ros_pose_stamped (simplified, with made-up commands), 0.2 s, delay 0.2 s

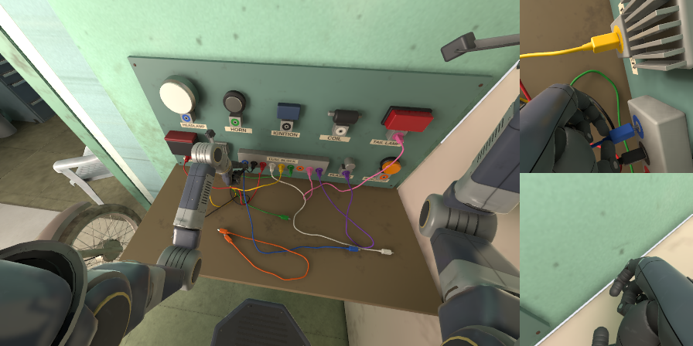R 544 -386 566, 58 -58 -57, 63 -13 77, 25, tips 17 20 106, 16 75 107, 6 44 74, -10 40 66, -21 39 59. L 587 138 92, 50 -71 -49, 0 -57 82, 0, tips 17 -35 107, 19 -56 109, 7 -44 65, -9 -40 58, -21 -40 52. Base. Camera 110 11 655, 64 10 -76, 15 -99 0
right_pose: {position: {x: 0.5439, y: -0.3855, z: 0.5664}, orientation: {x: 0.745, y: 0.481, z: 0.099, w: 0.452}}
right_gripper: {position: 0.0247}
right_thumb: {thumb_x: 0.0167, thumb_y: 0.0196, thumb_z: 0.1061}
right_index: {index_x: 0.0164, index_y: 0.0749, index_z: 0.1073}
right_middle: {middle_x: 0.0059, middle_y: 0.0438, middle_z: 0.0741}
right_ring: {ring_x: -0.0097, ring_y: 0.0399, ring_z: 0.0659}
right_little: {little_x: -0.0210, little_y: 0.0392, little_z: 0.0593}
left_pose: {position: {x: 0.5865, y: 0.1384, z: 0.0923}, orientation: {x: 0.856, y: 0.121, z: 0.230, w: 0.447}}
left_gripper: {position: 0.0003}
left_thumb: {thumb_x: 0.0173, thumb_y: -0.0346, thumb_z: 0.1068}
left_index: {index_x: 0.0185, index_y: -0.0561, index_z: 0.1087}
left_middle: {middle_x: 0.0065, middle_y: -0.0438, middle_z: 0.0654}
left_ring: {ring_x: -0.0095, ring_y: -0.0402, ring_z: 0.0581}
left_little: {little_x: -0.0209, little_y: -0.0399, little_z: 0.0524}
base: {forward: 0.0000, left: 0.0000, turn_left: 0.000}

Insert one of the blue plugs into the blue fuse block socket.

right_pose: {position: {x: 0.5440, y: -0.3856, z: 0.5663}, orientation: {x: 0.744, y: 0.481, z: 0.099, w: 0.452}}
right_gripper: {position: 0.0251}
right_thumb: {thumb_x: 0.0169, thumb_y: 0.0187, thumb_z: 0.1060}
right_index: {index_x: 0.0163, index_y: 0.0754, index_z: 0.1073}
right_middle: {middle_x: 0.0059, middle_y: 0.0439, middle_z: 0.0747}
right_ring: {ring_x: -0.0099, ring_y: 0.0399, ring_z: 0.0652}
right_little: {little_x: -0.0214, little_y: 0.0392, little_z: 0.0586}
left_pose: {position: {x: 0.5891, y: 0.1394, z: 0.0946}, orientation: {x: 0.859, y: 0.134, z: 0.222, w: 0.441}}
left_gripper: {position: 0.0000}
left_thumb: {thumb_x: 0.0203, thumb_y: -0.0566, thumb_z: 0.0919}
left_index: {index_x: 0.0234, index_y: -0.0349, index_z: 0.0929}
left_middle: {middle_x: 0.0065, middle_y: -0.0448, middle_z: 0.0625}
left_ring: {ring_x: -0.0104, ring_y: -0.0418, ring_z: 0.0563}
left_little: {little_x: -0.0212, little_y: -0.0417, little_z: 0.0507}
base: {forward: 0.0000, left: 0.0001, turn_left: 0.000}
